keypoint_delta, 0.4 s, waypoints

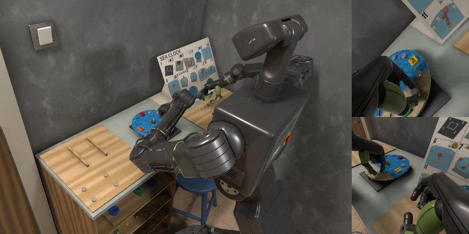R 226 768 1135, -23 77 -60, -96 -9 26, 13, tips 17 27 107, 17 67 108, 6 43 74, -10 40 66, -21 39 60. L 47 808 1005, 1 100 -2, 59 -2 -81, 4, tips 15 -33 124, 16 -59 125, 6 -45 63, -10 -43 56, -22 -42 51. Base. Camera 864, 6 61 79, 100 -9 0

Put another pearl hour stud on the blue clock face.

R500500500505501499496500501t500500500i501500500m499500500r500500500l500500500 L499506500498499504504499497t501488496i502512495m500500500r500500500l500500500 B500500500
